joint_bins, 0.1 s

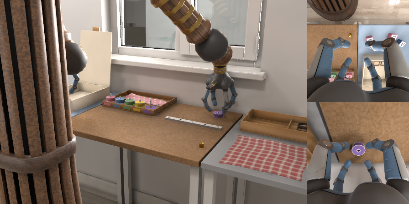R joints 45 45 -76 67 41 -76 -26, 773 -344 52, 13 0 -99, 70 71 10, 76, tips 0 -47 179, 47 -1 179, 0 48 179, -47 0 179. L joints -92 41 130 136 -31 -104 -100, 360 286 149, 0 0 -100, -71 70 0, 70, tips 0 45 179, 45 0 178, 0 -45 179, -45 0 179. Torso joints 502. Base. Camera -700 -824 560, 82 48 -30, 50 -87 0

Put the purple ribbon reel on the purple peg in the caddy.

128 128 128 127 128 129 128 99 128 128 128 128 128 128 128 128 128 128 128 128 128 128 128 128 128 128 128 91 128 128 128 128 128 128 128 128 128 128 128 128 128 128 128 128
